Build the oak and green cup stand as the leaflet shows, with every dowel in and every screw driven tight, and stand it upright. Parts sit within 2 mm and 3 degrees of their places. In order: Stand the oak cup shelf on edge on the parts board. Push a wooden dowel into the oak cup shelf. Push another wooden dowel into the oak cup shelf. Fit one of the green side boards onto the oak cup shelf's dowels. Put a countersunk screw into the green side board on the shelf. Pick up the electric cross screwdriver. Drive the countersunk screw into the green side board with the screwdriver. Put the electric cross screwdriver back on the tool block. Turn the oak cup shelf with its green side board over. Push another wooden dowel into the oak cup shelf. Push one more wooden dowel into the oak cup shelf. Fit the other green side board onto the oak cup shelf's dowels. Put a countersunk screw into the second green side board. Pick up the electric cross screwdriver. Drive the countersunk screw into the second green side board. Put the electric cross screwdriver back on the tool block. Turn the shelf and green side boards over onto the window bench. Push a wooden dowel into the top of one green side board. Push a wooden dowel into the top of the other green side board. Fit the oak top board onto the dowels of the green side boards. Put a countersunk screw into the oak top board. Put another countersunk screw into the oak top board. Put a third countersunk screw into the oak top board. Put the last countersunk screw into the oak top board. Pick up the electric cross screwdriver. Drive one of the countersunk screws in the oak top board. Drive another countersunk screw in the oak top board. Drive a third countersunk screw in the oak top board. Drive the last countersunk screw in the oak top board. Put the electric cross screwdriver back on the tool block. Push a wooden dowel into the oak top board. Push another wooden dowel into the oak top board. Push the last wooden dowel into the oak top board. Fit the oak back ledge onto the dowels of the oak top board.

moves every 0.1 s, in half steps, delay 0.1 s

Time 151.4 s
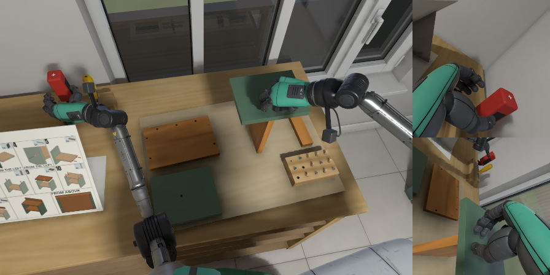C560 R546657366489592538403482516015t515532625i523562625m507563625r491540566l479539559e637637293 L392670388452524585587500549054t515488624i521419626m503419625r488418622l473416609e469687287

L499500502
L495502511
L489508528
Rt501497500 L484512540
L482514538
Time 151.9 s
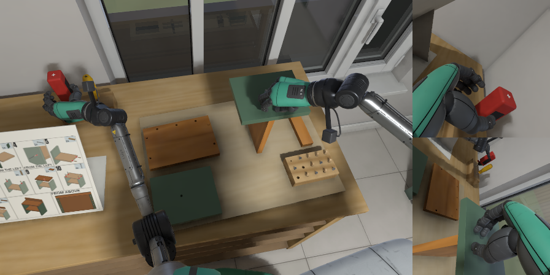C560 R546657366489592538403482516016t515531625i523562625m507563625r491540566l479539559e637637293 L391671390452524585587500549054t515488624i521419626m503419625r488418622l473416609e468685289

L482512534
L485510531
L489508521
hold
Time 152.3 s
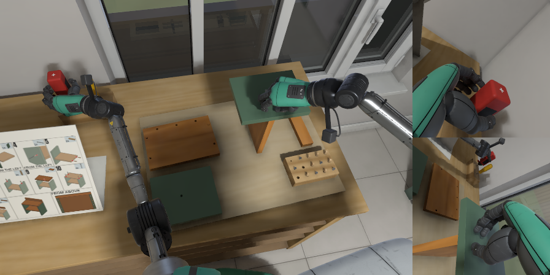C560 R546657366489592538403482516016t515531624i523562625m507563625r491540566l479539559e637637293 L388673398453524585587500549054t515488624i521419626m503419625r488418622l473416609e466678294

Rt502498501
hold
Lt500494500i500505500m501505500r500505500l500506500
Rt502498501
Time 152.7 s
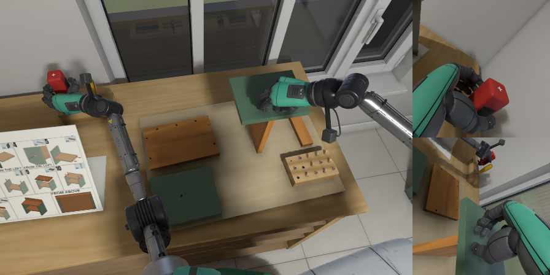C560 R546657366489592538403482516016t515531624i523562625m507563625r491540566l479539559e637637293 L387674399453524585587500549054t515488624i521419626m504419625r488418622l473416609e466677295

Lt500494500i500505500m500505500r500505500l500506500
Lt500496500i500505500m500505500r499500500l500506500
L501500503t500496500i500506500m500505500r500499500l500506500
Lt500501500i500506500m500500499l500506500
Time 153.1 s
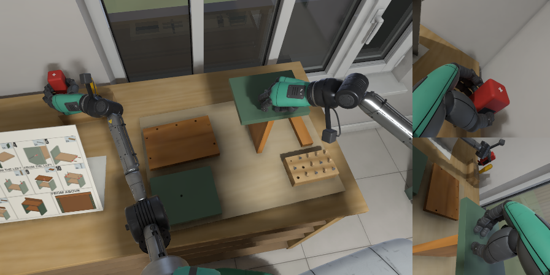C560 R546657366489592538403482516015t515532624i523562625m507563625r491540566l479539559e637637293 L387674399453524585587500549042t515482625i521426626m504424626r487421622l473425609e465677295

Lt500497499i499502499m500501499r500501500l500503500
Lt501490498i499503499m500502499
Lt501484497i499505498m500504499r500502500
Li500507499r500502500
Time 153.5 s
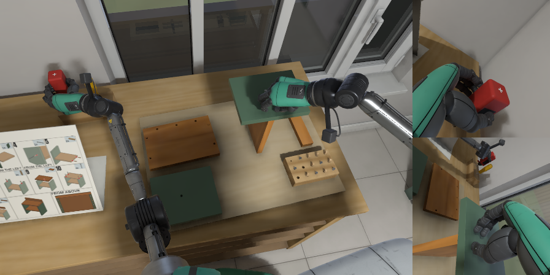C560 R546657366489592538403482516015t515532624i523562625m507563625r491540566l479539559e637637293 L387674399453524585587500549041t515481624i521427625m504425625r487422622l473429609e465677295

L500494500i500508499m500505500
Rt501497501 L500484500
L500468500t502487498r500502500
Rt501496501 L502452501m500505499
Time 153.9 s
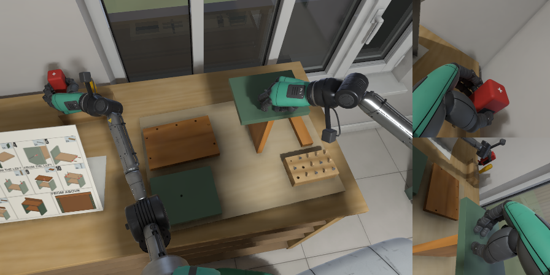C560 R546657366489592538403482516015t515532624i523562625m507563625r491540566l479539559e637637293 L387672399453524585587500549039t514480624i521427625m504425626r487422622l473429609e466677295

L502444501
L502440501
L500436500
L500434500
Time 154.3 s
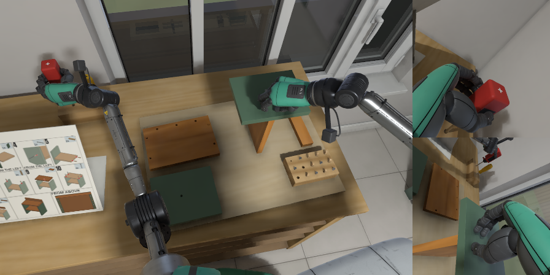C560 R546657366489592538403482516016t515531624i523562625m507563625r491540566l479539559e637637293 L387661399453524585587500549039t514481624i521427625m504425625r487423622l473429609e466674297

L500450500
L502474501
hold
hold
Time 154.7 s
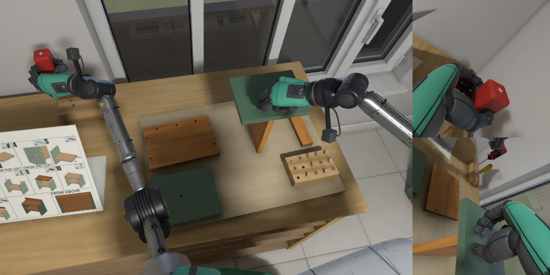C560 R546657366489592538403482516016t514531624i523562625m507563625r491540566l479539559e637637293 L387652399453524585587500549039t514481624i521427625m504425625r487423622l473429609e466671299

hold
hold
hold
Rt502497500 L501498498
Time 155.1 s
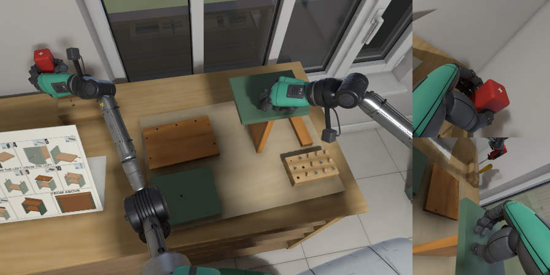C560 R546657366489592538403482516016t514531624i523562625m507563625r491540566l479539559e637637293 L387652399453524585587500549039t514481624i521427625m504425625r487423622l473429609e466671299

hold
hold
hold
hold
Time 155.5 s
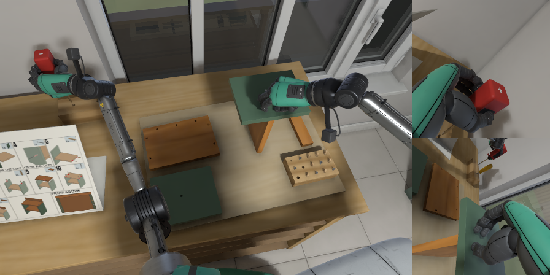C560 R546657366489592538403482516016t514531624i523562625m507563625r491540566l479539559e637637293 L387652399453524585587500549039t514481624i521427625m504425625r487423622l473429609e466671299

Rt503498501
hold
hold
hold
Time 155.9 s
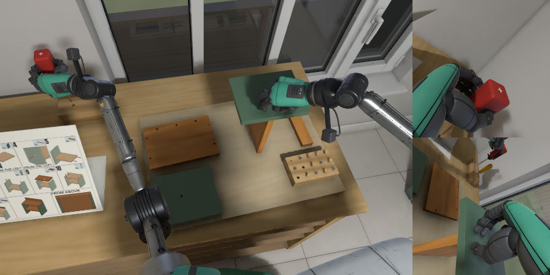C560 R546657366489592538403482516015t515532624i523562625m507563625r491540566l479539559e637637293 L387652399453524585587500549039t514481624i521427625m504425625r487423622l473429609e466671299

hold
hold
Rt503497502
hold
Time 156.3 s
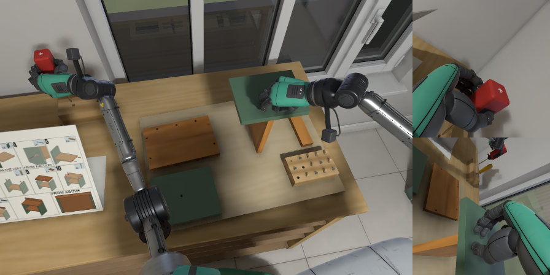C560 R546657366489592538403482516015t515532624i523562625m507563625r491540566l479539559e637637293 L387652399453524585587500549039t514481624i521427625m504425625r487423622l473429609e466671299

hold
hold
Rt502496501 L502498501
hold
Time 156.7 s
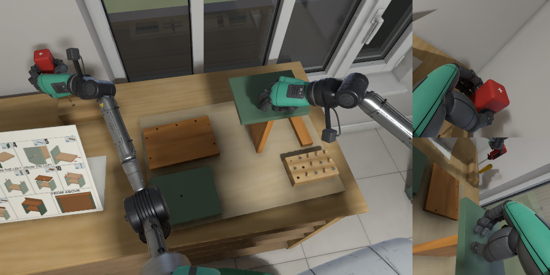C560 R546657366489592538403482516014t515533625i523562625m507563625r491540566l479539559e637637293 L387652399453524585587500549039t514481624i521427625m504425625r487423622l473429609e466671299

hold
Rt502496500
Lt503486498m500504499r500502499
Rt502496500
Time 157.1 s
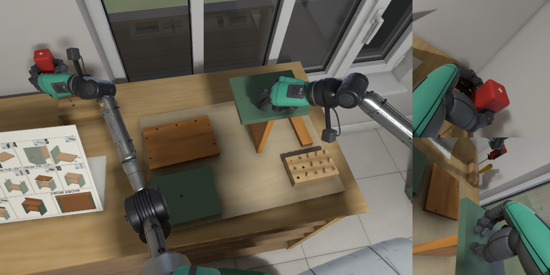C560 R546657366489592538403482516015t515532624i523562625m507563625r491540566l479539559e637637293 L387652399453524585587500549039t514481624i521427625m504425625r487423622l473429609e466671299

hold
L514492497498504503500
L552478491489516510500
L588466486482528517500
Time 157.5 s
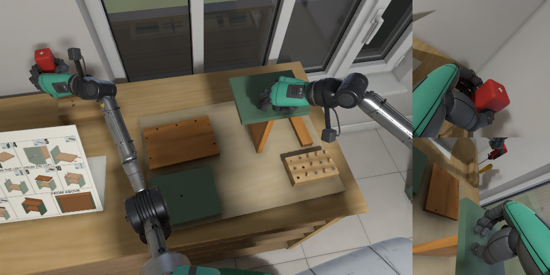C560 R546657366489592538403482516016t514531624i523562625m507563625r491540566l479539559e637637293 L389651398454525585588502547039t515480624i521427625m503426625r487423621l473429609e466672299

R503508499t503497501 L604458484477534521500e516554465
L606456484476534522500e505542467
L606458484477536521500t501486497
L605460485479536522500
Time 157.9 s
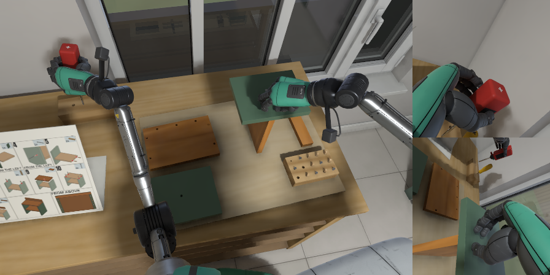C560 R546657366489592538403482516016t514531624i523562625m507563625r491540566l479539559e637637293 L411644395470534589595521524039t516481625i521427625m503426625r487423621l473429609e469682293

Rt503497502 L605458485479536522500
L608458485477534521500
L606458484477534521500e489498498
Rt504496501 L605458485477534521500e486490503
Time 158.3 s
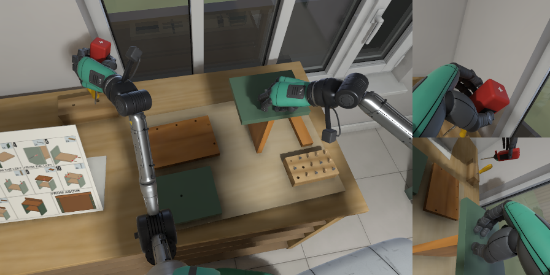C560 R546657366489592538403482516015t514532625i523562625m507563625r491540566l479539559e637637293 L433636391486545588593536497039t516481624i521427625m503426625r487423621l473429609e470686290

L604458487479534517500t500486497
L604460487483532511500
L606462488488530504500
L608462489492528497500
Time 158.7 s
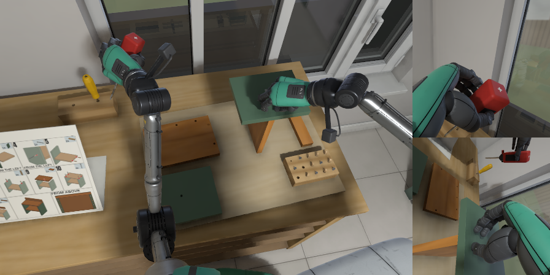C560 R546657366489592538403482516015t514531625i523562625m507563625r491540566l479539559e637637293 L455628388501555583585543471039t515481624i521427625m503426625r487424621l473429609e470683292

L608464489497524491500e533482526
L605466490501522484500
L604468491503520478500
Rt504496500 L604468491504520476500e535480520
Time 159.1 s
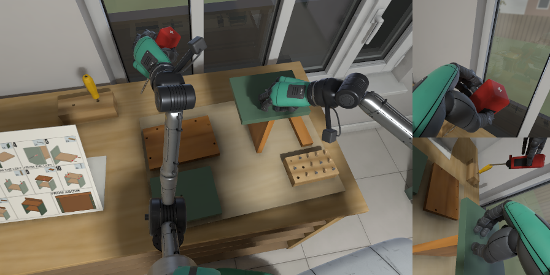C560 R546657366489592538403482516015t514532625i523562625m507563625r491540566l479539559e637637293 L478621386519555581583536456039t515481624i521427625m503426625r487424621l473429609e477679297

L606470491504518476500e514478519
L604470491504518476500e505476518
L604470491504518476500e505474518
L604468491504518476500e508472517
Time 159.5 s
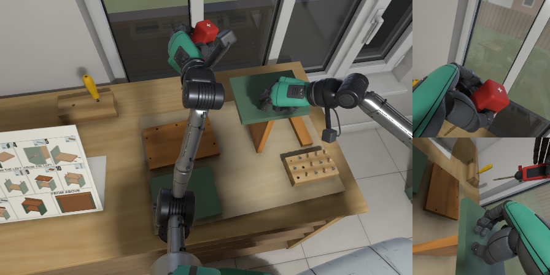C560 R546657366489592538403482516016t514531624i523562625m507563625r491540566l479539559e637637293 L501614384539548579581523446039t515481624i521427625m503426625r487423621l473429609e482675301

L604470491504520476500e503470517
L605470493504520476500e503468517
Rt504497502 L603470493505518474500e505468518
L601472492505518474500e513470516
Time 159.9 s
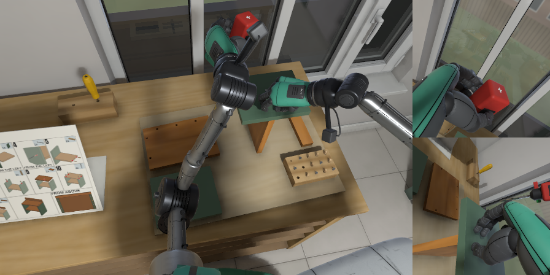C560 R546657366489592538403482516016t514531624i523562625m507563625r491540566l479539559e637637293 L524608382556537574576511436039t514481624i521427625m503426625r487423621l473429609e483669305

L598476493504518476500e506470516
L584484496503516481500e497472512
L552512498502510487500e490496501
L522526500
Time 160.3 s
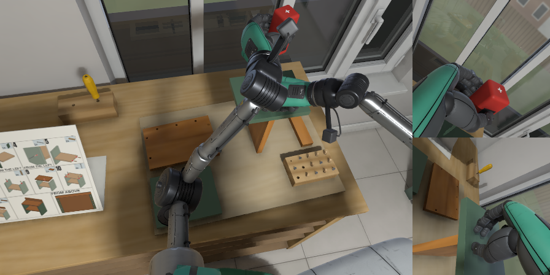C560 R546657366489592538403482516015t514532625i523562625m507563625r491540566l479539559e637637293 L544604381569525567569501428039t514481624i521427625m503426625r487423621l473429609e485663308

L504522501
hold
L498498499
hold
Rt504496500 L498500499
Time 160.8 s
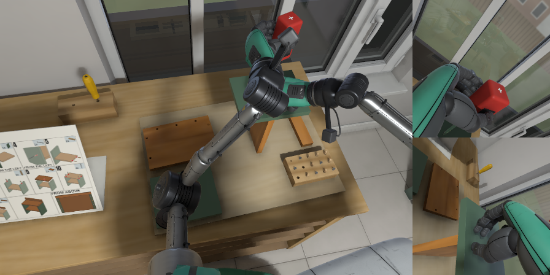C560 R546657366489592538403482516015t514532625i523562625m507563625r491540566l479539559e637637293 L545607380570524567569500427039t514481624i521427625m503425625r487423621l473429609e484665307

L497504498
L493506496
L492508495
L493508493
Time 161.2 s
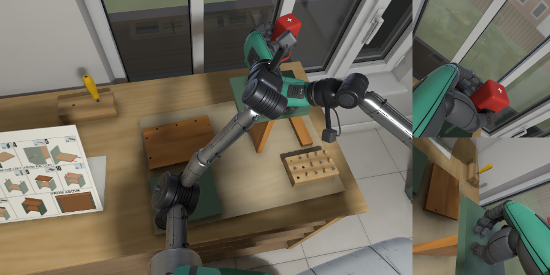C560 R546657366489592538403482516016t514531624i523562625m507563625r491540566l479539559e637637293 L544608380570524567569500427039t514481624i521427625m503425625r487423621l473429609e483666306

hold
hold
hold
Rt505497502 L502504501
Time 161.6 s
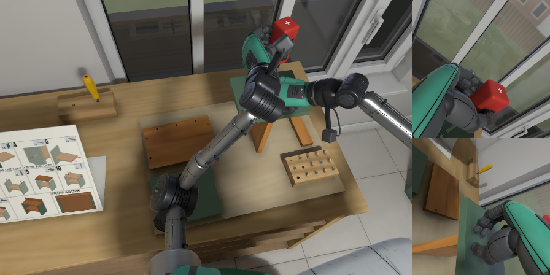C560 R546657366489592538403482516016t514531624i523562625m507563625r491540566l479539559e637637293 L544609379570524567569500427039t514481624i521427625m503425625r487423621l473429609e482667306

L502508501
L502510501
L500512500
L500512500
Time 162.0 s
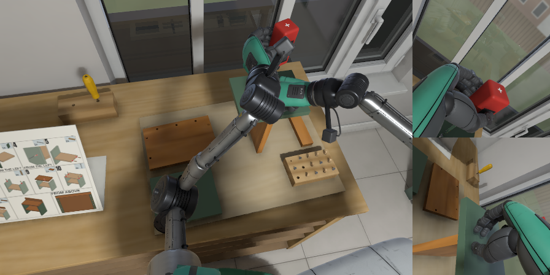C560 R546657366489592538403482516015t515532625i523562625m507563625r491540566l479539559e637637293 L544611379570524567569500427039t514481624i521427625m503425625r487423621l473429609e482668305

L500510500
L501510503
Rt504496501
hold
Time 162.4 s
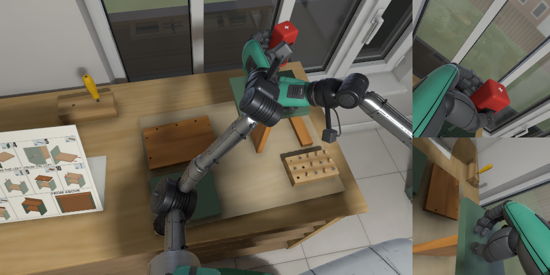C560 R546657366489592538403482516015t515532625i523562625m507563625r491540566l479539559e637637293 L544612379571524567569501427039t515480624i521427625m504426625r487423621l473429609e482670304

Rt504495500 Lt499486498m501504499r500500501
hold
hold
L502508501t498486497r500502500
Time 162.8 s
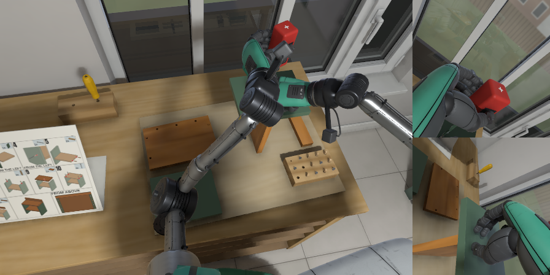C560 R546657366489592538403482516016t514531624i523562625m507563625r491540566l479539559e637637293 L544612379570524567569501427039t516480625i521427625m504426625r487423622l473429609e482670304

L500512500t499475493i500513497m500507498r500504499
L501514503t501461486i499521494m500511497r500506499
Rt505497502 L501518503t502457483i499523493m500512497r500506499
L502522504t502456482i499525492m500514496l500502500
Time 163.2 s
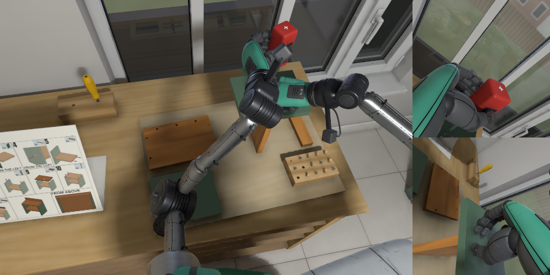C560 R546657366489592538403482516017t514530624i523562625m507563625r491540566l479539559e637637293 L544613379570523567569501428037t517479624i522428625m505426625r487424622l473429609e481670304

Rt505498501 L501524506t501457482r501506499
Rt505499500 L502524508
Rt506501500 L503524509t499457481
hold
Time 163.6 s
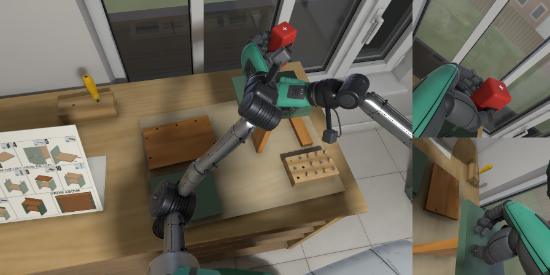C560 R546657366489592538403482516019t514528625i523562625m507563625r491540566l479539559e637637293 L544614378570522568569501428037t519479625i523428625m505427625r488425622l473431609e481671303

Rt506503500 L504524508
Rt506504500
Rt506504500 L503524509t502457481r500506499
Rt506504500
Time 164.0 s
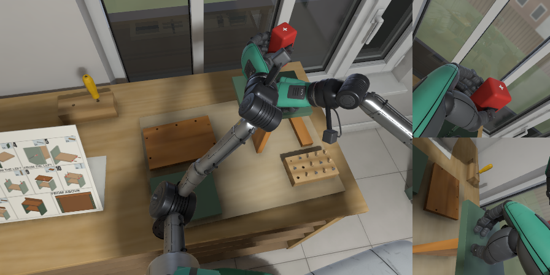C560 R546657366490592538403482516018t514529625i523562625m507563625r491540566l479539559e637637293 L544614378570522568569502428036t519479624i523428625m505427625r488425622l473431609e481672303

L503522509
Rt505503499
hold
L498496499
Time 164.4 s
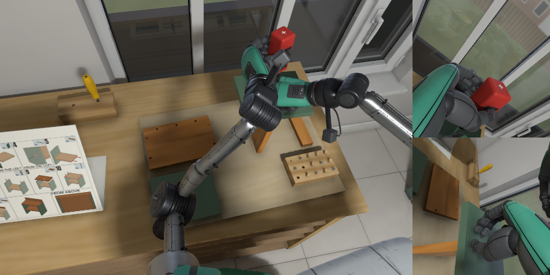C560 R546657366489592538403482516011t518536623i523562625m507563625r491540566l479539559e637637293 L544617380570524567569500427036t520478624i522427625m504427625r488427621l473431609e481673302

Rt501495501 Lt500457481i498526492r500505499
Rt500494502
Rt500494502
Rt499494502
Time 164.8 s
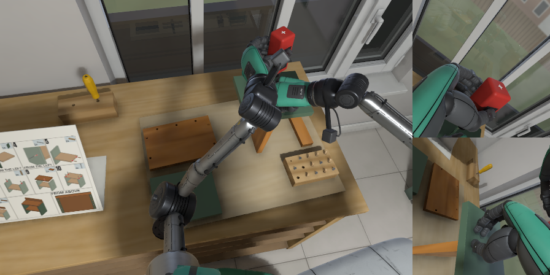C560 R546657366489592538403482516012t517535623i523562625m507563625r491540566l479539559e637637293 L544617379570524567569500427036t519478624i521427625m504427625r487427621l473431609e481673302

Rt500494501
Rt500495501
Rt500495501
hold
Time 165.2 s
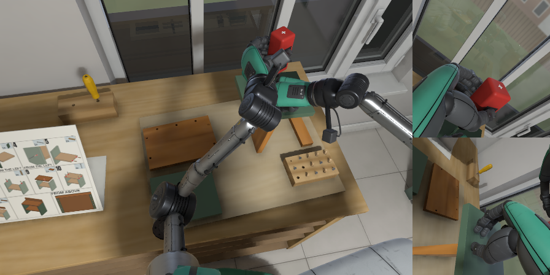C560 R546657366489592538403482516016t515531624i523562625m507563625r491540566l479539559e637637293 L544617379570524567569500427036t519478624i521427625m504427625r487427621l473431609e481673302

Ri501501500 L499496502t499462485i500523494m500511497
L499488502t497469490i500519496m500509498r501504499
L500478500t497474492i500516496m500508498r501503500
L500474500t497477494i500514497m501507499r501503500e501480510
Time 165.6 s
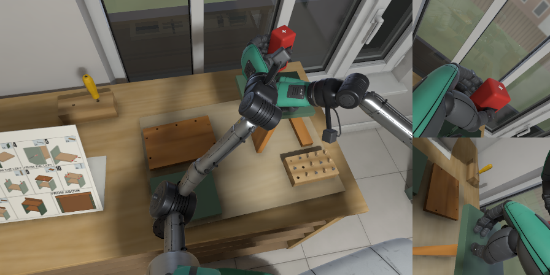C560 R546657366489592538403482516017t515530625i524562625m507563625r491540566l479539559e637637293 L544616379570524567569500427037t517479624i521428626m504427625r487426622l473431609e481672303

Rt501498500 L500476500t499479494i500512497r500503500
L499476502t500480495i500510498m501506499r500503499
Rt501499500i500502500 L499480502t501481496
Rt501499501 Lt502482496i500509498m500505498
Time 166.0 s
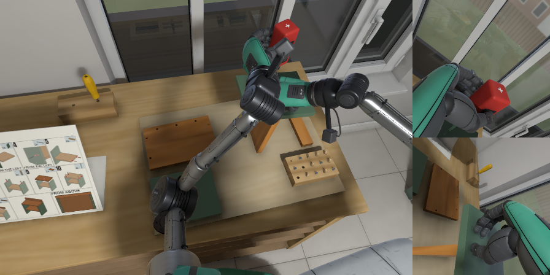C560 R546657366489592538403482516017t515530624i524562625m507563625r491540566l479539559e637637293 L544611379570524567569500427038t514480624i521428625m504427626r487424622l473431609e482668305

Rt501502500i499500500m500499500 L500496500i500508498r500502499
Rt501507498i499496499m499497499r499500499l500500499 Lt502482497m500505499
Rt501513496i499493498m499494498r500500497l500500497 Lt502483497
Rt500498501i501501501m500501501r500500501l500500501 Lt503483497i500508499r500501500
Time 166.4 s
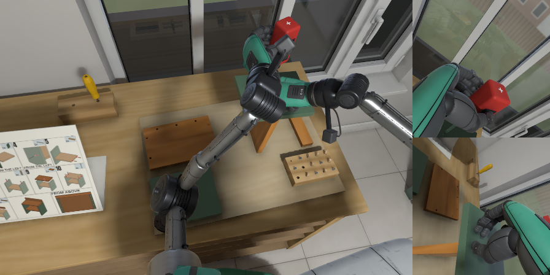C560 R546657366489592538403482516010t515535623i523560624m506561625r490540565l479539559e637637293 L544610379570524567569500427038t515481625i521428625m504427625r487424621l473431609e482667305

Rt499493502l500500501
Rt499492502i501506502
Rt500494501i501505501m500501500
hold
